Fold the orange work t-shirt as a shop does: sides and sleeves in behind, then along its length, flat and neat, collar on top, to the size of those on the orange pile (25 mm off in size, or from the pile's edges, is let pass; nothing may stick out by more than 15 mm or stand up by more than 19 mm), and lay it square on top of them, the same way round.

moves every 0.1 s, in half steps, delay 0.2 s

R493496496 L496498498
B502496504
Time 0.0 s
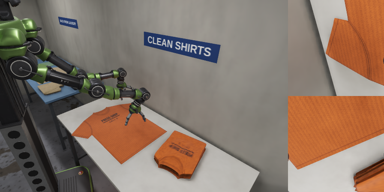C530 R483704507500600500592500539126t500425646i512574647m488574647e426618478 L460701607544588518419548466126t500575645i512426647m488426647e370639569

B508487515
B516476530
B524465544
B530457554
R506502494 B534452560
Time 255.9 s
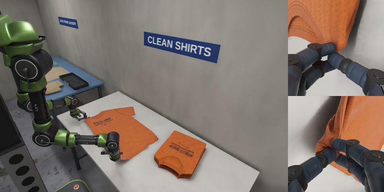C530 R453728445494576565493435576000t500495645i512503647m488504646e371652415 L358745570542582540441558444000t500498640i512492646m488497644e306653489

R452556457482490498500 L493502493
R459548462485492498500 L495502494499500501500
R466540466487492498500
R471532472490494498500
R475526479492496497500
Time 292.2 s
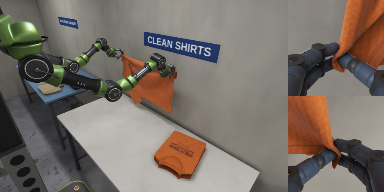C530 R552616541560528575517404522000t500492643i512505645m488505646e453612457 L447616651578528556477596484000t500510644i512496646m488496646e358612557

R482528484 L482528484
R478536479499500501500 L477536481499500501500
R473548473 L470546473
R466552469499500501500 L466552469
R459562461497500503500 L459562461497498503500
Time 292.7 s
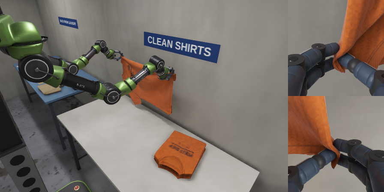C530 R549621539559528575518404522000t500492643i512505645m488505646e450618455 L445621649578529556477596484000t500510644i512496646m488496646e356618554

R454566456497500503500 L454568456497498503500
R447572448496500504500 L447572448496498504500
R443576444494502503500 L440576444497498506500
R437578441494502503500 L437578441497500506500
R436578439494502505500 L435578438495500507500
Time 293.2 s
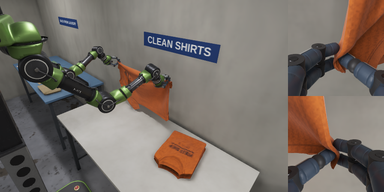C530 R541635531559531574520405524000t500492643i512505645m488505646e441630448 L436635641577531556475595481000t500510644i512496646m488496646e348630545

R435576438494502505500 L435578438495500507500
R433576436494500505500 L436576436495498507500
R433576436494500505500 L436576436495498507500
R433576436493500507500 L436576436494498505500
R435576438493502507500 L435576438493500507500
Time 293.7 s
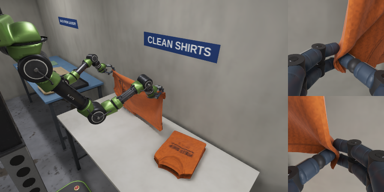C530 R528651519559537572523407528000t500492643i512505645m488505646e428641439 L423651629575537555470593478000t500510644i512496646m488496646e338641532

R435578438491502505500 L435578438494500508500
R436578439491502505500 L435578438494500508500
R436578439491502505500 L435578438494498508500
R436578439491502508500 L436578439493498510500
R436578439491500508500 L436578439493498510500
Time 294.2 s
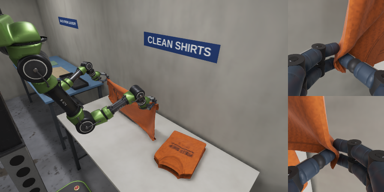C530 R515667506558543569527410533000t500492643i512505645m488505646e414649430 L410667616573543554466590474000t500510644i512496646m488496646e328649519

R436576439491500508500 L436578439493500510500
R436576439491500508500 L438576438493500510500
R435576438491502508500 L435576438493498510500
R435578438490502509500 L435576438491498511500
R435576438490502509500 L435576438491498511500
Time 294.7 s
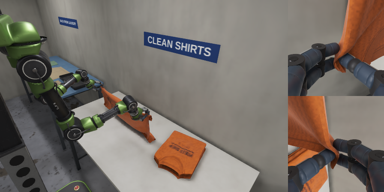C530 R502683494555550566532414539000t500492643i512505645m488505646e401653421 L398683604569550552460586470000t500510644i512496646m488496646e319653507

R436576439488500508500 L436576439491500511500
R438576438488500508500 L438578438491500511500
R438578438488500508500 L438578438492500512500
R436578439490500509500 L436578439492500512500
R436580439490500509500 L436578439491500511500
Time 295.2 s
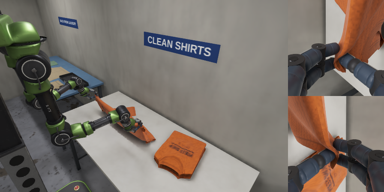C530 R489699482553558562537419545000t500492643i512505645m488505646e389654415 L385699592565558549454581464000t500510644i512496646m488496646e312654495

R436580439490500509500 L436580439491500511500
R436580439490500509500 L438580438491500511500
R436580439490500509500 L436580439491500511500
R436578439488500508500 L436578439491500511500
R435576438488502508500 L435576438492500512500
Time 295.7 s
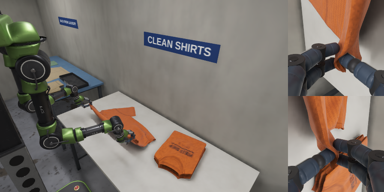C530 R477716470549566558543425550000t500492643i512505645m488505646e379653410 L372716580560566545448575460000t500510644i512496646m488496646e307653485

R433574436487502509500 L435574435492500512500
R432568435488500511500 L432570435492500512500
R432564435490500509500 L432564435491500511500
R432560435490500509500 L432560435491498511500
R435554438490500507500 L435554438493498510500
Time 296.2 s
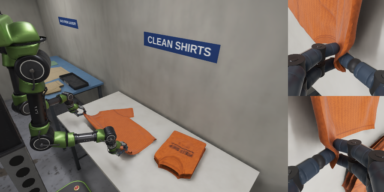C530 R463731457544573552548432556000t500492643i512505645m488505645e370652407 L359731567554573541442568456000t500510644i512496646m488496646e304652477

R437548441490500507500 L439548439494500508500
R443540447493500507500 L444540445494500508500
R451534453494500505500 L451534453495500507500
R456528458494500505500 L458528457495500507500
R465522467 L466522466497500506500
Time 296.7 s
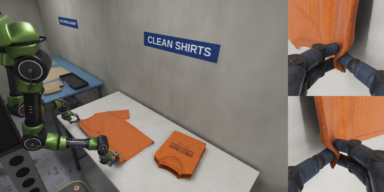C530 R451742445540578547551438560000t500492643i512505645m488505645e362650407 L346742555549578538438562452000t500510644i512496646m488496646e303650469

R473518473496500504500 L471516472
R480512481 L480512481497500503500
R488508487 L486508488
R492504491 L492504494
hold
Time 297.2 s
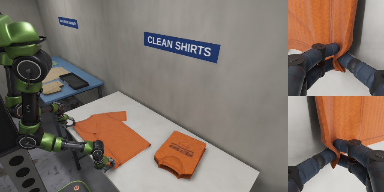C530 R444746439538581545552441561000t500492643i512505645m488505645e359649407 L340746549547581536436559451000t500510644i512496646m488496646e303649465

R499500499
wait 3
L500500500
R501500501 L501500501
hold
hold
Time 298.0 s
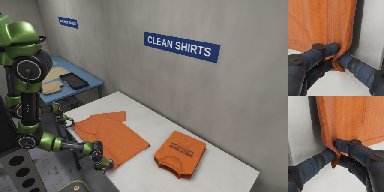C530 R444746439538581545552441562000t500492643i512505645m488505645e359649408 L339746548547581536436559451000t500510644i512496646m488496646e303649465

L500500500
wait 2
Rt500519489i500486492m500485492 Lt500479489i500516491m500516491
Rt500505496i500500497m500499497 Lt500494496i500501497m500501497
Rt500488501i500516501m500515501 Lt500511500i500483500m500483500
Rt500481502i500521501m500521501 Lt500518502i500478501m500479501
Rt500479503i500521502m500521502 Lt500521502i500477501m500477501
Rt500489502i500511501m500511501 Lt500511502i500488501m500487501
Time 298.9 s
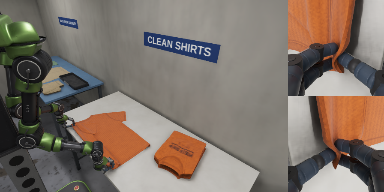C530 R444746439538581545552441562008t500487643i512512645m488512645e359649408 L339746549547581536436559451008t500514643i512489645m488489645e303649465

Rt500497500i500503500 Li500496500m500495500
hold
Ri500499500 Lm500501500
Lt500501500
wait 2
R501500499 L499500501
R505500493 L494500505
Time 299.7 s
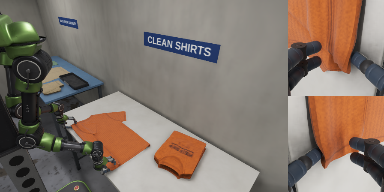C530 R444746439538581545552441562036t500473645i512526646m488526647e359649408 L339746549547581536436559451037t500528645i512473646m488473647e303649465

R512498486499500501500 L487500512499500501500
R521498478496500504500 L478498523497500506500
R530494470493500504500 L472494531495500507500
R534492466490500507500 L467490535494500508500
R537478469490500507500 L473480538493500510500
R538462482491500508500 L483462540493502510500
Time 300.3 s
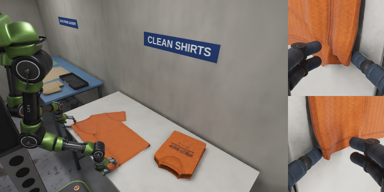C530 R447746435536583543553444563036t500473645i512526646m488526647e362650410 L336746552545583534434556450038t500528645i512473646m488473647e306650468

R543440499491498508500 L500440544493502510500
R550422519491496508500 L518422552493504510500
R555420536491492508500 L534420555493506510500
R555432548493492507500 L547432554494508508500
R551448562494492505500 L557448553495508507500
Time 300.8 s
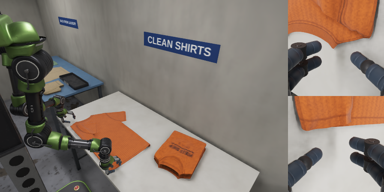C530 R456736434531587538555451567036t500473645i512526646m488526647e369652411 L334736561540587529430549448038t500528645i512473646m488473647e307652475

R546460574494490505500 L566460551497508506500
R540468585496490504500 L573468550497506506500
R536472595496488504500 L579472547496508504500
R534476602497488503500 L583474546496508504500
R532478609497488503500 L586476546496508504500
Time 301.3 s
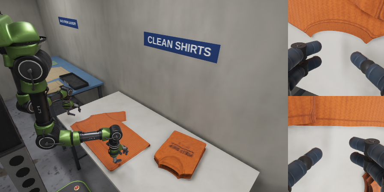C530 R466727448526590536553456573036t500473645i512526646m488526647e382653412 L347727572536590525425544450038t500528645i512473646m488473647e310654489

R531478610496488504500 L587478545497508506500
R526478609494488503500 L586480543497506506500
R525480604493488504500 L582480542495508507500
R525480599491490505500 L579480539494506508500
R524480594488490508500 L575480537492508512500
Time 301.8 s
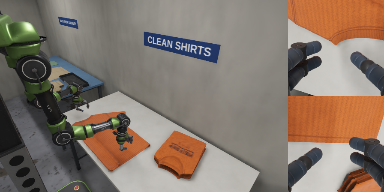C530 R472722470521592534547460579036t500473645i512526646m488526647e398653420 L365722581534592521421539453038t500528645i512473646m488473647e318653505

R523480590483490511500 L573480536491506517500
R520480587478490512500 L572482534488506522500
R519482583475492515500 L568482533485506525500
R518484576474492513500 L563484527485506525500
R514486566474494513500 L554486524488506525500
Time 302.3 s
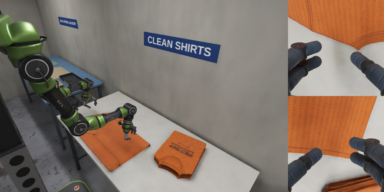C530 R477719488513596524544472586036t500473645i512526646m488526647e414647437 L380719589524596513415527455038t500528645i512473646m488473647e333647522

R510488556477494510500 L543488517488504522500
R507488543481496509500 L533488513491504519500
R504490531487496507500 L524490508492502515500
R502492520490498504500 L517492504495502510500
R500494511 L510494502
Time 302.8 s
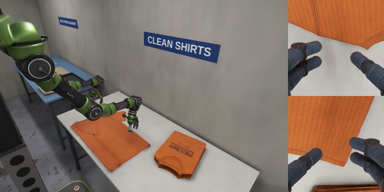C530 R480717501504600508542491590036t500473645i512526646m488526647e427636453 L390717593508600504411509456038t500528645i512473646m488473647e347636535

hold
R499496501499500501500
hold
hold
hold
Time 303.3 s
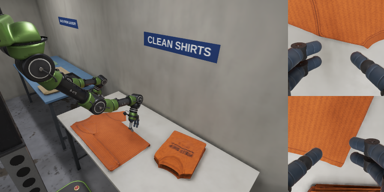C530 R480717503502600505541495591036t500473645i512526646m488526647e429633457 L391717594505600502410506457038t500528645i512473646m488473647e350634538

hold
hold
R497498497 L499496496
hold
R496498496
hold
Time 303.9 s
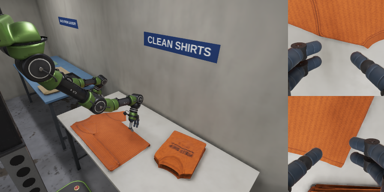C530 R480717503502600505541495591036t500473645i512526646m488526647e429633457 L392717594505600502410506457038t500528645i512473646m488473647e350634537

hold
hold
B501500499
B506503493
R500498497 B516508481
B527513468
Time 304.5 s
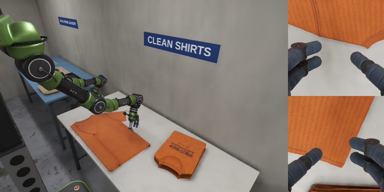C530 R480716503502600505541495591036t500473645i512526646m488526647e429633457 L392716594505600502410506457038t500528645i512473646m488473647e351634538

B536517458
L503506506499500501500 B542520451
L500504503 B545521448
B543520450
B538518455
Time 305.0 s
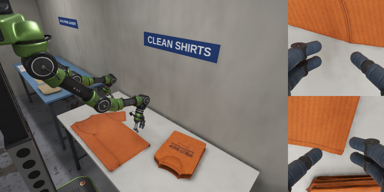C530 R496717499503600504554495584036t500473645i512526646m488526647e440632462 L421717602505600501405506470038t500528645i512473646m488473647e375633555

B530514463
B520510475
B509505489
hold
hold
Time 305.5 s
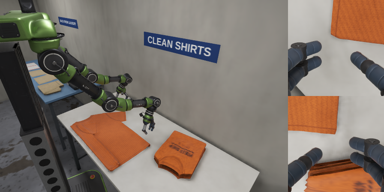C530 R509717494503600504565495576036t500473645i512526646m488526647e446634463 L449717606505600500402505483038t500528645i512473646m488473647e392635563

hold
hold
hold
hold
hold
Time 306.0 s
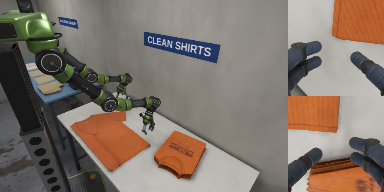C530 R508716494503600504564495576036t500473645i512526646m488526647e447633464 L448716605505600501402505483038t500528645i512473646m488473647e393634563

hold
hold
hold
hold
hold
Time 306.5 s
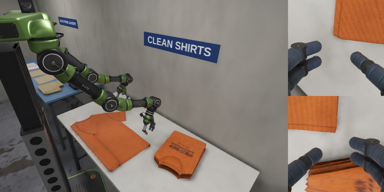C530 R509716494503600504564495576036t500473645i512526646m488526647e446633464 L448716606505600501402505483038t500528645i512473646m488473647e392634563

hold
R498506499e505502503 L497506498e505502503
R497518498e505516503 L497518498e505516503
R497536498e505532503 L497538498e505532503
R497554498e509542505 L497554498e509542505
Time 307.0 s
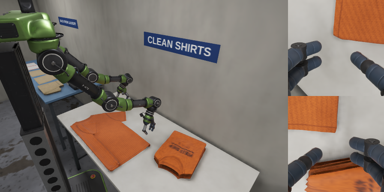C530 R509717494503600504564495576036t500473645i512526646m488526647e446634464 L448717606505600501402505483038t500528645i512473646m488473647e392635563

R498562499e510546506 L498562499e510546506
R498562499e510546506 L498562499e509548505
R498556499e507548504 L498556499e507548504
R498554499e507548504 L498554499e505548503
R497552498e505550503 L497552498e505550503
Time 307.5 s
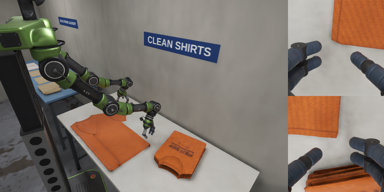C530 R509729494503600504564495576036t500473645i512526646m488526647e447644464 L448729606505600501402505483038t500528645i512473646m488473647e393645564

R497552498e505550503 L497552498e505550503
R498550499e505550503 L497550498e505550503
R498544499e502552501 L498544499e502552501
R498530499e500544500 L499530497e500544500
hold
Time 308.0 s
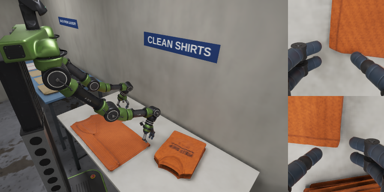C530 R508740494503600504564495576036t500473645i512526646m488526647e447655464 L448740606505600501402505483038t500528645i512473646m488473647e393656564

hold
hold
hold
hold
hold
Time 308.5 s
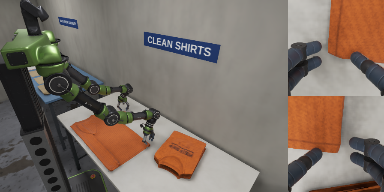C530 R508742494503600504564495576036t500473645i512526646m488526647e446659464 L448742605505600501402505483038t500528645i512473646m488473647e392660563

R499500497499502502500 L499500497499500502500
R499502497 L500502493500498504500
R501504498496504502500 L503504488500496504500
R501506498495504504500 L502506485500496507500
R501506498495506504500 L504506486499496506500
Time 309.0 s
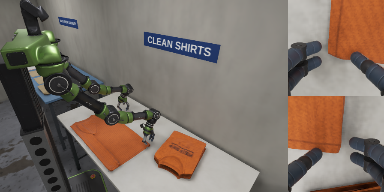C530 R509743494503600503565496576036t500473645i512526646m488526647e448658464 L448743605504600500402504482038t500528645i512473646m488473647e394659564

R499504497495504504500 L503504488499498506500
L502502489
hold
hold
hold
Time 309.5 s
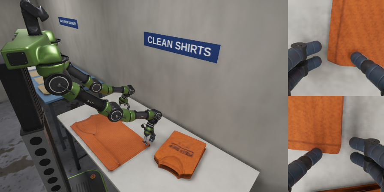C530 R509744494500600500567500574036t500473645i512526646m488526647e452654467 L449744603500600500402500481038t500528645i512473646m488473647e397656564

hold
hold
R497504498e510496504 L498502499e509498505
R497516498e510508504 L498514499e507510504
R497530498e507524504 L498530499e507524504
R499536497e507534504 L498538499e507534504
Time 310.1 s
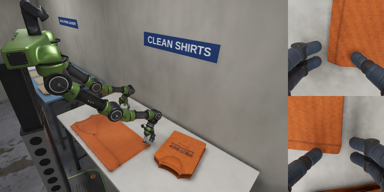C530 R509745494500600500567500574036t500473645i512526646m488526647e452654467 L449745603500600500402500481038t500528645i512473646m488473647e398657564

R499530497e507528504 L498530499e505530503
hold
R497504498
Rt500500501 Lt500499500
L497504498
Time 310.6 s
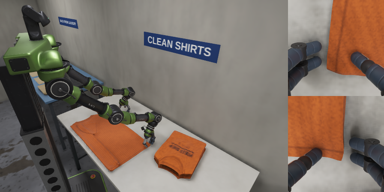C530 R509750494500600500567500574036t500473645i512526646m488526647e452660467 L449750603500600500402500480038t500529645i512473646m488473647e398662564

hold
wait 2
R495504497t500504501i500495500m500495500 L495504497t500496500i500505500m500505500
R493504496t500504500 L492504498
R493504493t500505500m500495500 L490504496i500505500m500505500
R493506493t500505500i500495500m500495500 L490504496t500496500i500505500m500505500
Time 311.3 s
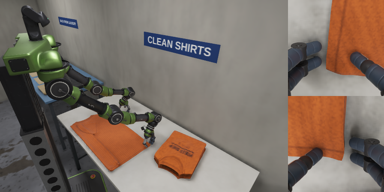C530 R509750493500600500567500574032t500475646i512524646m488524647e452660467 L449750603500600500402500480034t500527645i512475646m488475647e398662564

R494504494t500504500m500495500 L492504498t500496501i500505500m500505500
R494504494t500504500i500496500m500495500 L492504498i500505500m500505500
R494504494t500504500i500495500m500495500 L492504498t500496501i500505500m500505500
R493504493m500495500 L490506496t500495500i500505500m500505500
R493504493t500503501i500495500m500494500 L490506496t500495500i500505500m500505500
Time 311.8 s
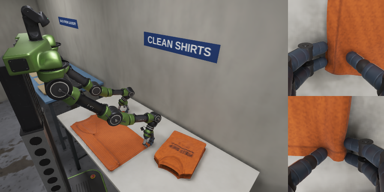C530 R508750492500600500567500574019t500481645i512518646m488517647e450662466 L448750602500600500402500480022t500521645i512482646m488482647e396664564

R493504493t500503501i500495500m500494500 L490506496t500495500i500505500m500505500
R493504493t500503501i500495500m500494500 L490506496t500496500i500505500m500505500
Rt500504501i500495500m500494500 L490506496t500496501i500505500m500505500
R493506496t500504501i500495500m500494500 Lt500496501i500505500m500505500
Rt500504500i500495500m500493499 Lt500496501i500505500m500505500
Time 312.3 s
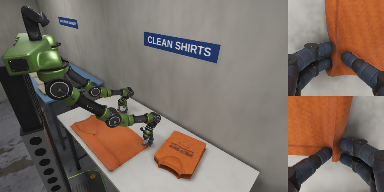C530 R507750491500600500567500574006t500487645i512511647m488510647e448664464 L446750602500600500402500480008t500514645i512489647m488489647e394665563

Rt500499500i500495500m500493499 Lt500496500i500505500m500505500
Ri500494500m500493499 L498506499t500501500i500505500m500506500
Ri500494499 Lt500501500i500506499m500507499
Rt500504499i500496498m500494497 Lt500499500i500502499m500503499
Rt500515493i500489494m500487493 Lt500489495i500509495m500509495
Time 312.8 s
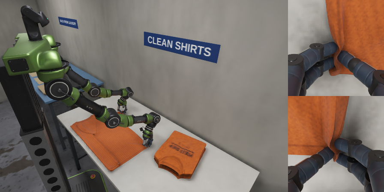C530 R507750491500600500567500574000t500488645i512505647m488504648e448664464 L446750602500600500402500480000t500512645i512494648m488495648e394666563

Rt500524487i500482489m500480488 Lt500479490i500516492m500516491
Rt500526485i500480488m500478487 Lt500473484i500521488m500521487
Rt500525486i500481489 Lt500474485m500520488
Lt500475486
Lm500520489
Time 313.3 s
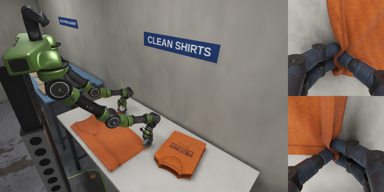C530 R507750491500600500567500574000t500490644i512502646m488503647e448664464 L446750602500600500402500481000t500509644i512497646m488497646e393666563

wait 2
L497502498501500498500
R497502498503502499500 L497500498501500494500
R497500498505502496500 L497498498502498489500
R495498497506500494500 L495494497503498483500
R493494496510500492500 L490488494505498477500
R493490493512500488500 L486480492506498471500
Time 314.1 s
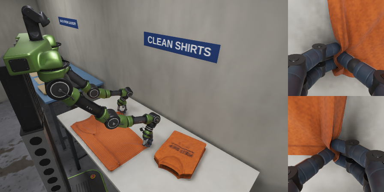C530 R507750491502600502568498574000t500490644i512502646m488503647e446666463 L446750602505600501402505480000t500509644i512497646m488497646e390669561

R491488492515500488500 L484474488508496467500
R489486491516500486500 L482472487508496465500
R488486488516500486500 L480470483509494466500
R488486488516500486500 L478470482508494467500
R488486488516500486500 L477468481507494469500
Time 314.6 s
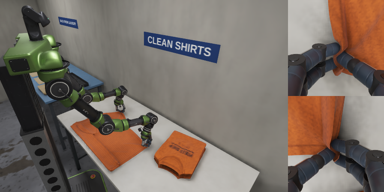C530 R505748490510599511567485573000t500490644i512502646m488503647e437674456 L443745600526596506406527478000t500509644i512497646m488497646e374679552

R487484487515500488500 L473468479507492469500
R485484486513500487500 L467466473508490472500
R483484485513502487500 L462464467508488472500
R482484484513502487500 L457462459510488473500
R481484481515502488500 L451460454508486475500
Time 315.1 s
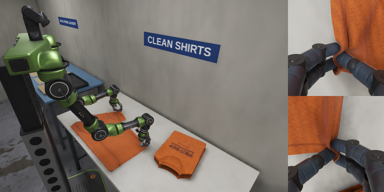C530 R503745488519596520565472571000t500491644i512502646m488503647e427679450 L438738596545588513415547475000t500509644i512497646m488497646e358684542

R479484480515502488500 L449460450508484475500
R479484480513504487500 L447462449507484476500
R480486483512504488500 L449466452507484481500
R483488485508504491500 L457470459507486485500
R488490488506502494500 L467478470504490490500
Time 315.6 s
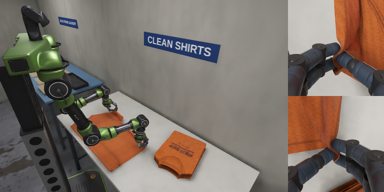C530 R500742484528592529564460566000t500491644i512502646m488503647e417683444 L429731587557579524427562470000t500509644i512497646m488497646e340686529

R493494493 L479484480501494494500
R495496497504500498500 L487492490
L494496494501498498500
R498498499
hold
